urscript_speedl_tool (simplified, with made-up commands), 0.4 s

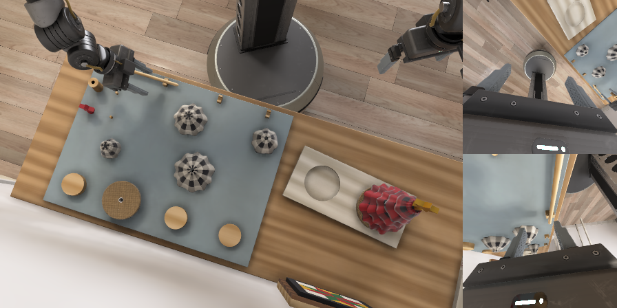R -242 1099 381, 56 82 -10, 16 1 99, 55. L 363 773 312, 0 100 0, -97 0 -23, 110. Base. Camera 1182, 0 99 16, 100 0 0

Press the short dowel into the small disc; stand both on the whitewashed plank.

right: speedl(in_tool([0.000, 0.072, -0.008, 0.18, -0.16, 0.25]), a=5)
right: rq_move(127)
left: speedl(in_tool([0.000, 0.000, 0.000, 0.00, 0.00, 0.00]), a=5)
left: rq_move(0)
set_base([0.000, 0.000, 0.000])
